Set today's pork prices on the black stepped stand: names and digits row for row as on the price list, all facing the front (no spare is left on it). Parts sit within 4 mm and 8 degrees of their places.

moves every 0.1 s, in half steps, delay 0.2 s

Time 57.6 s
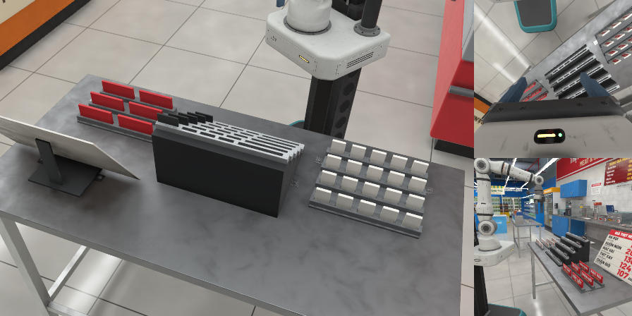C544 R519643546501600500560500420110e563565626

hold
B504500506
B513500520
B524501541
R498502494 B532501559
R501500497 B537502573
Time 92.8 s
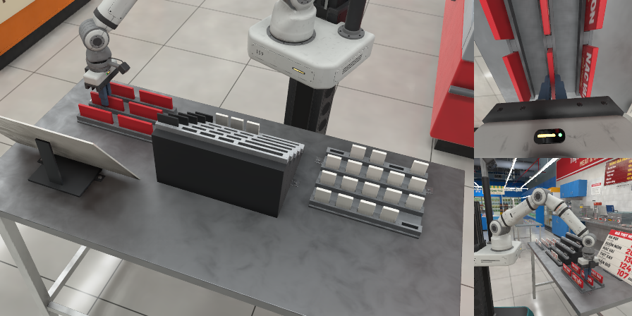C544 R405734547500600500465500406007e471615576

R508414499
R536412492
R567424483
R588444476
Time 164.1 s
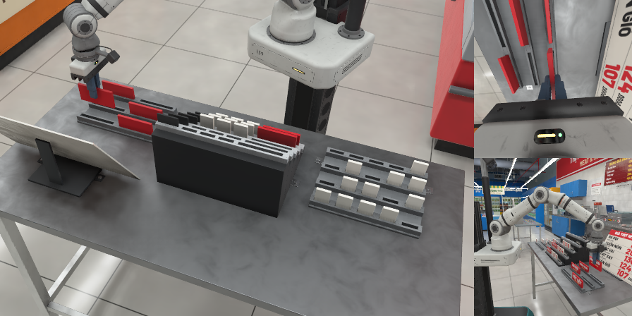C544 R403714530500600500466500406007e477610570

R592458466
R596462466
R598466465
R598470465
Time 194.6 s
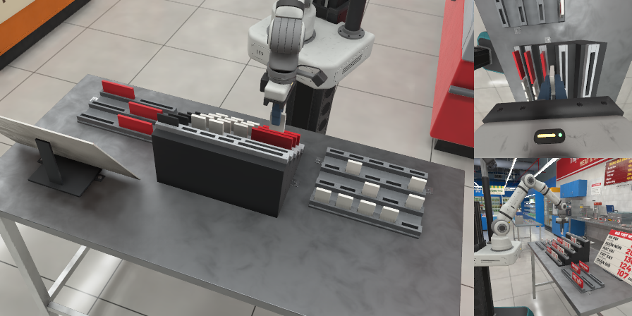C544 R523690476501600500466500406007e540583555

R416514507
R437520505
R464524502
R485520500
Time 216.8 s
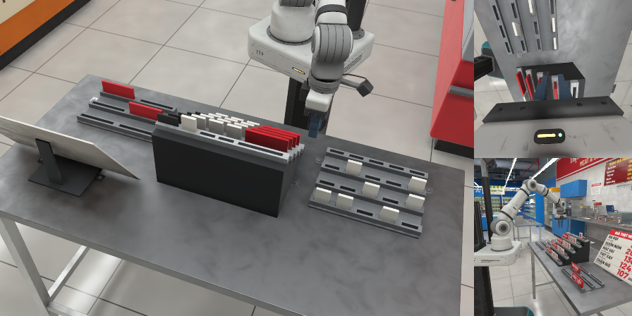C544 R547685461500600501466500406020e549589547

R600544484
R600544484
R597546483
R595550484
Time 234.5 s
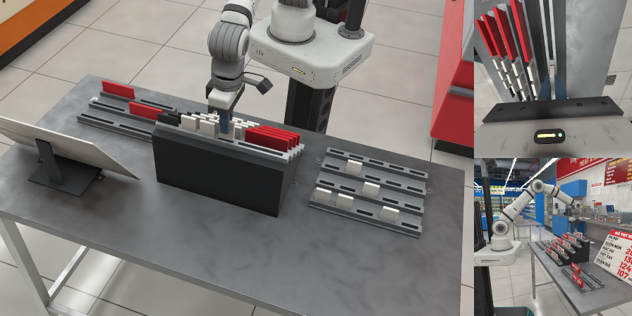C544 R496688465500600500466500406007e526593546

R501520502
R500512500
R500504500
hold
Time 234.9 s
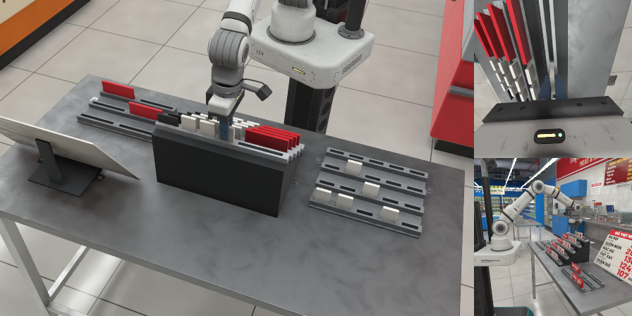C544 R496693465500600500466500406007e526595545

hold
R500498500500500500513
hold
R500500500
hold
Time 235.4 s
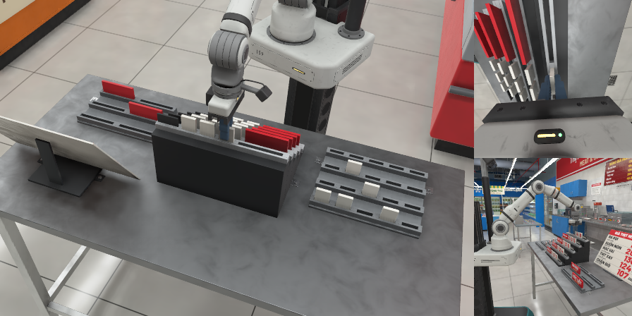C544 R496693465500600500466500406008e526595545

hold
hold
R500482500
R499462503
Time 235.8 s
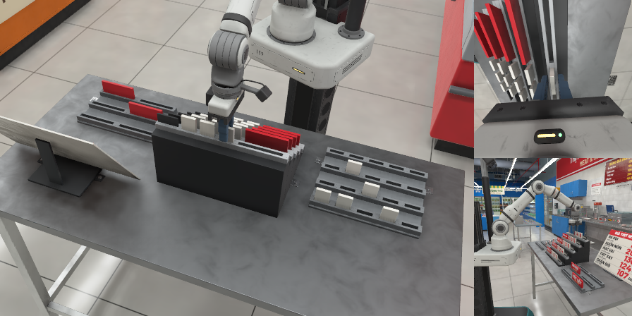C544 R496693465500600500466500406020e526595545

R493442509
R484436520
R464454543
R445484564
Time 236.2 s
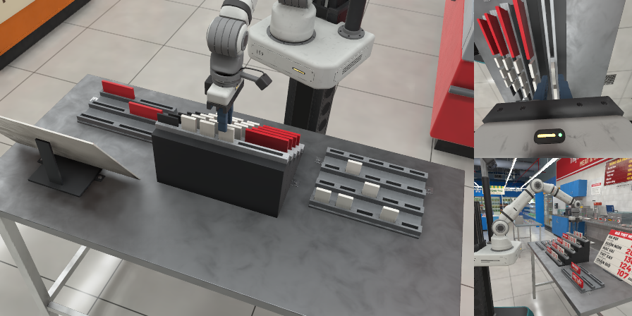C544 R495684466500600500466500406020e526592548

R433510578
R431528579
R433538578
R432542576
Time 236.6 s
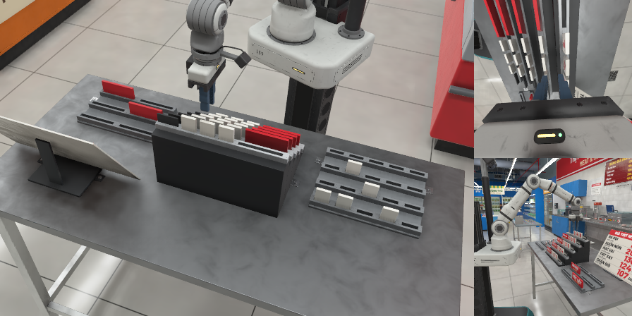C544 R483682480500600500466500406020e523587556

R434546575
R436550575
R436550575
R435552573
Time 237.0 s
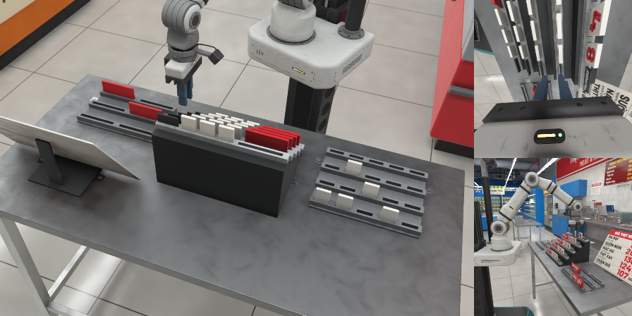C544 R468691497500600500466500406020e516585562

R437554572
R437556572
R437556572
R438558569
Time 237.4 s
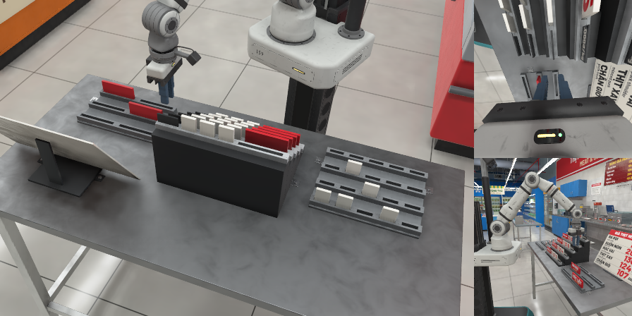C544 R455703513500600500466500406020e508587566

R443558565
R448556561
R456550551
R466542538
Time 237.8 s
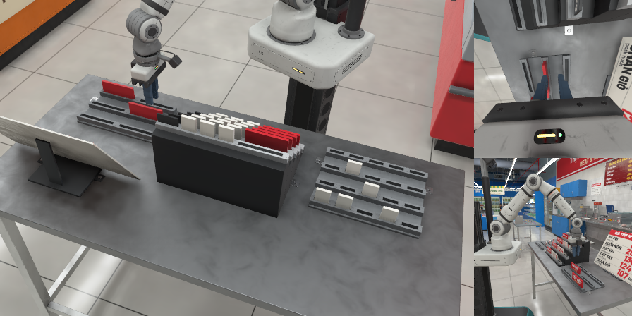C544 R443714526500600500466500406020e497592569

R481530521
R491520510
R497512503
R499508503
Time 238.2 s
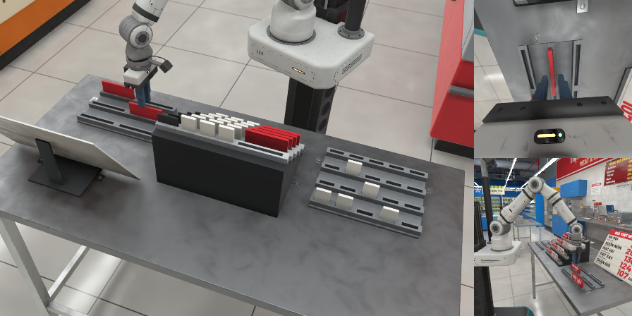C544 R436724535500600500466500406020e490597571

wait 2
R500500500
hold
R500504500
R500520500
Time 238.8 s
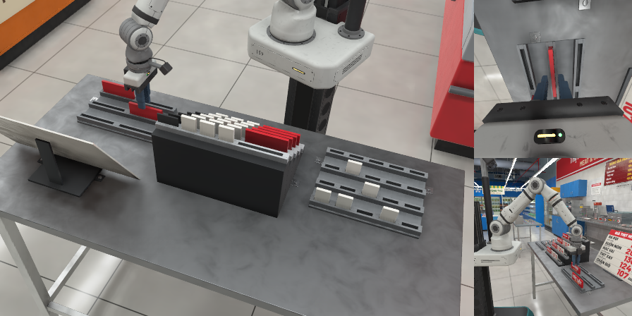C544 R435726535500600500466500406020e489598570

R500538500500500500494
R500540500
R500530500
R500516500
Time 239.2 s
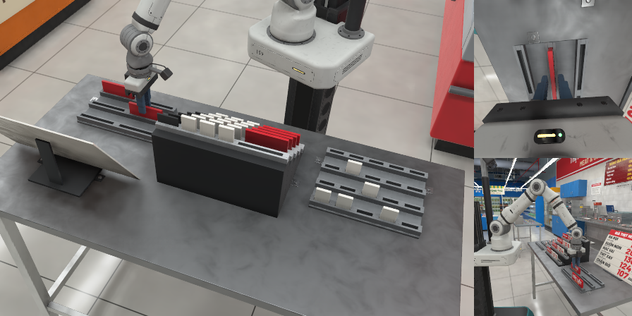C544 R435731535500600500466500406016e487600569

hold
hold
R500498500500500500486
hold
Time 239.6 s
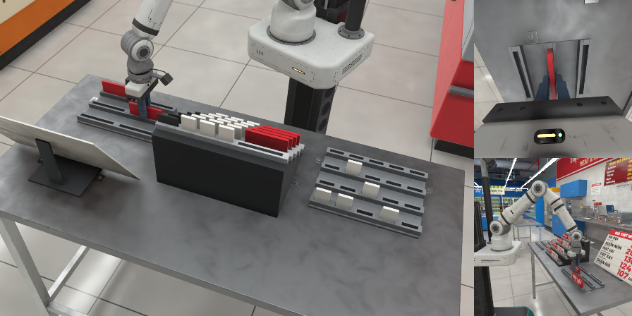C544 R435734535500600500466500406014e485603568

hold
hold
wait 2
R501484502
R503462501
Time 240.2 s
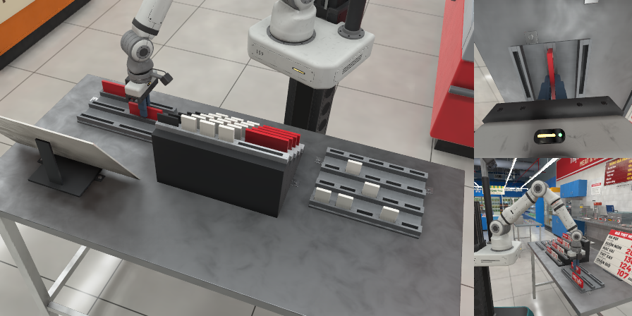C544 R435734535500600500466500406007e485603568

R502430499
R505408496
R521402483
R540408466
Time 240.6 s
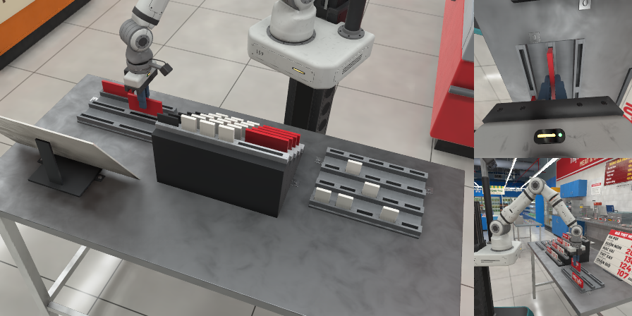C544 R436723535500600500466500406007e489598570

R555420449
R562432441
R565440438
R568446435
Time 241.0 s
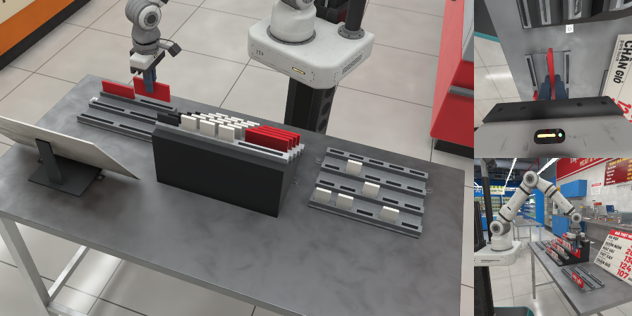C544 R443706528500600500466500406007e500588572

R572450433
R574454432
R573456430
R574458428
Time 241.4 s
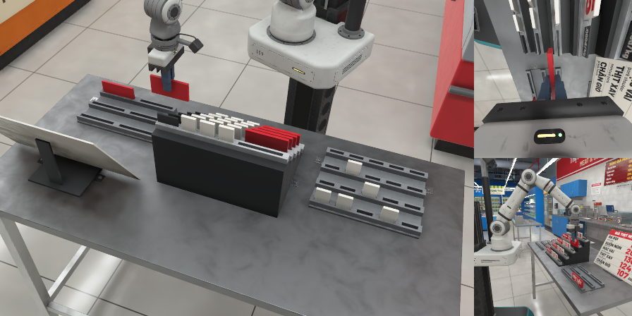C544 R457695514500600500466500406007e511583570

R575460430
R575462430
R576466429
R576468429
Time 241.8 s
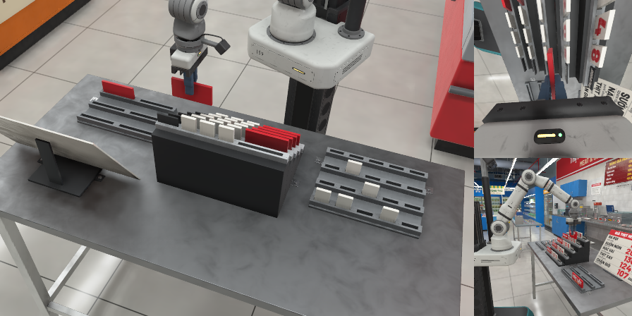C544 R475684497500600500466500406007e520581567

R576470427
R576470427
R578474426
R579478426
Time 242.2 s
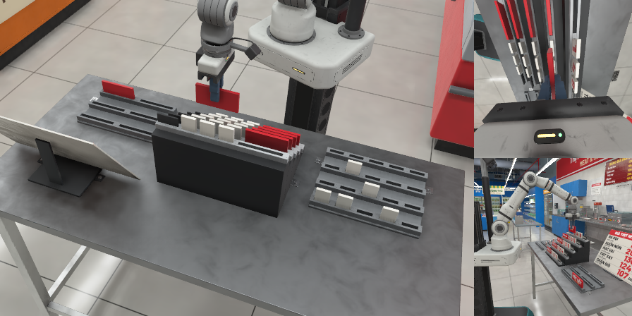C544 R490678483500600500466500406007e527583561

R576484427
R572494433
R557512446
R540528461
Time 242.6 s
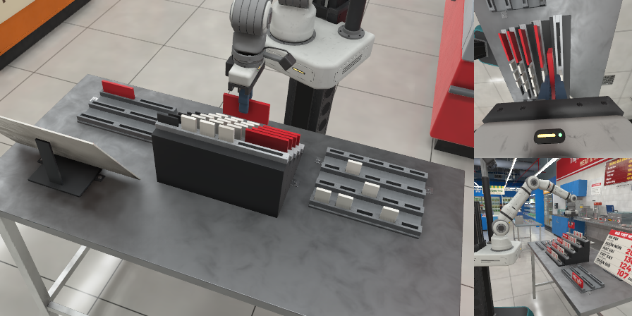C544 R508673465500600500466500406007e532587552

R520544481
R506550493
R500542500
R500526500
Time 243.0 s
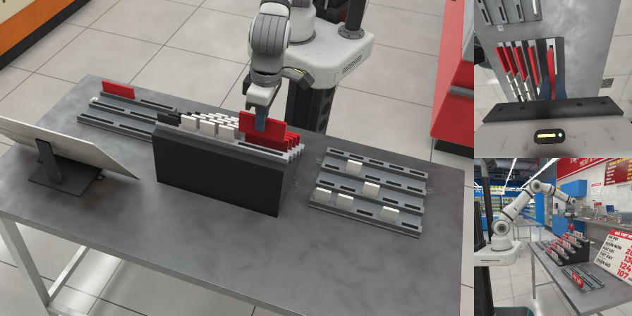C544 R515681458500600501466500406007e535592545

R501514502
R501508502
hold
hold
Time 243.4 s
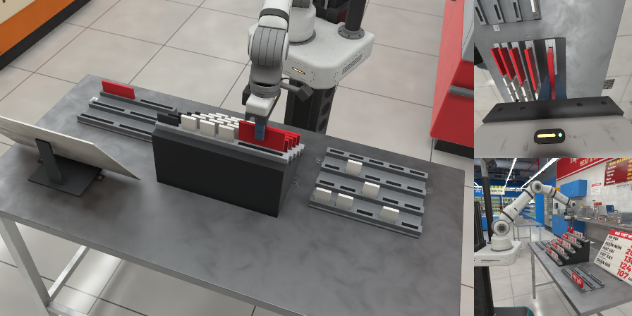C544 R515686458500600500466500406007e535594543

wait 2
R500506500
R500512500
R500516500
R500516500
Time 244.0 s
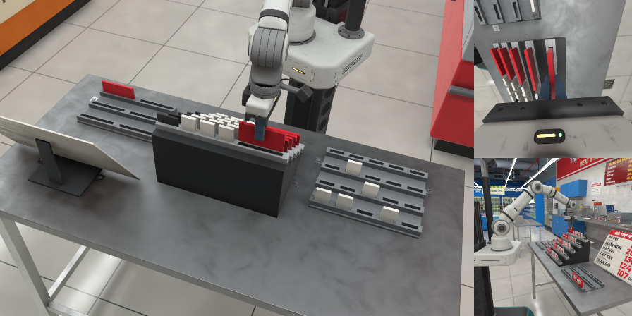C544 R515687458500600500466500406007e535594543

R500520500
R500522500
R500514500
hold
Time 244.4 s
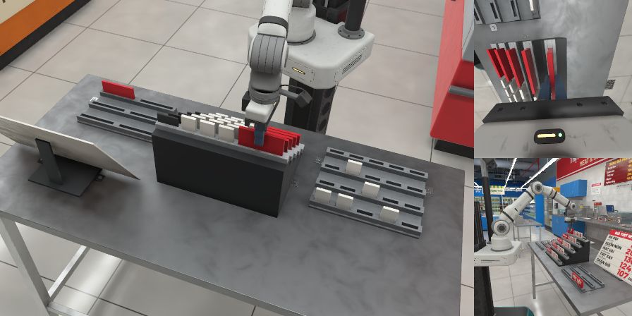C544 R515690458500600500466500406007e535595542

hold
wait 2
R500500500500500500513
hold
hold
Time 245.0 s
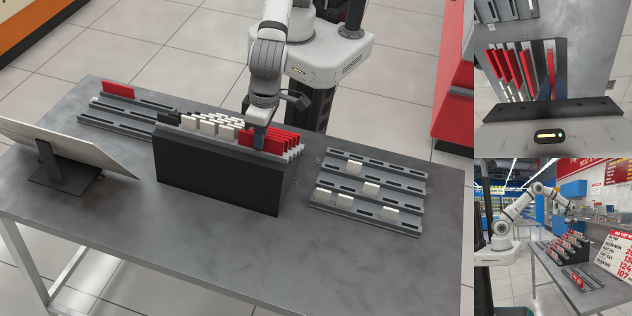C544 R515693458500600500466500406007e535596541

hold
hold
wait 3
R501482502
R502462504500500500540
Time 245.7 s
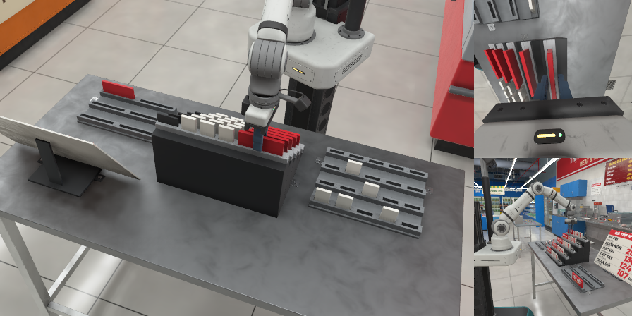C544 R515693458500600500466500406020e535596541

R504432509500500500540
R509412520500500500540
R517410545500500500540
R524424568500500500540
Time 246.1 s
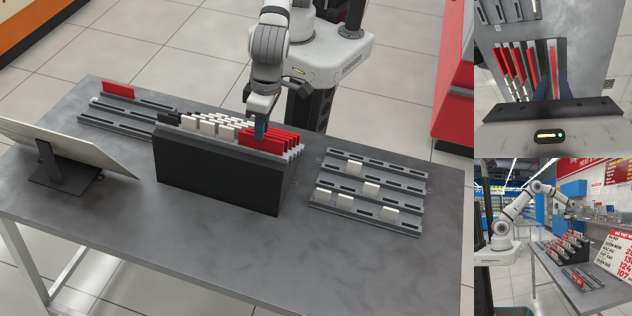C544 R516685458500600500466500406022e535593544

R528442582500500500540
R529458585500500500540
R525474576502500499540
R522484562502500499540
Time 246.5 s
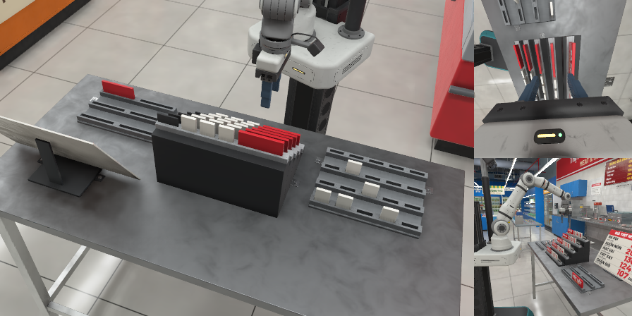C544 R520668471500600500466499406058e539581559

R515492541502500499534
R508496525
R503500512
hold
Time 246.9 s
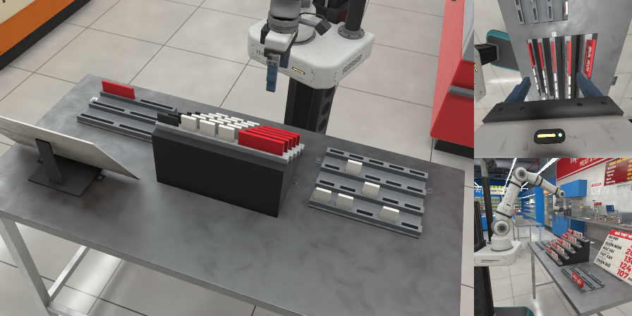C544 R525664484500600500466500406094e542574571

hold
hold
hold
hold
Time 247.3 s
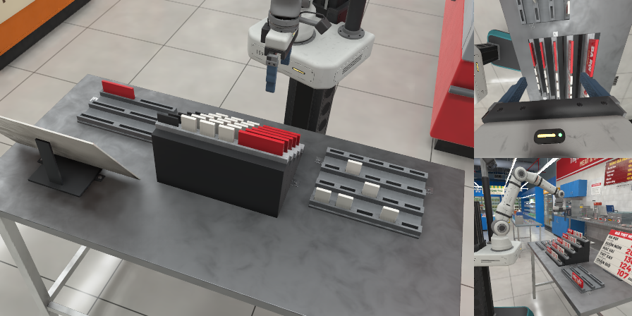C544 R526664486500600500466500406110e543574573

hold
hold
hold
hold
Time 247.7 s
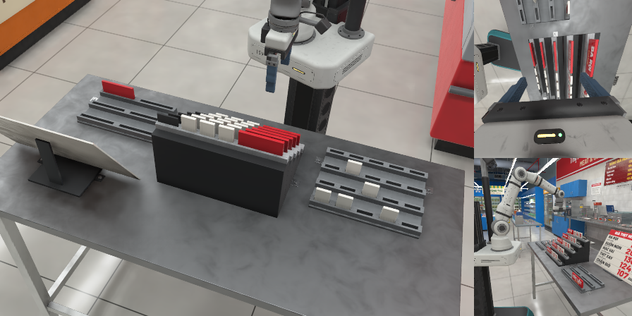C544 R526664486500600500466500406110e543574572

hold
hold
hold
hold
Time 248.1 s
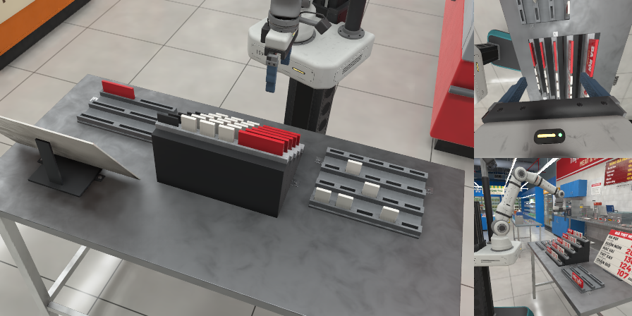C544 R526664486500600500466500406110e543574572

done
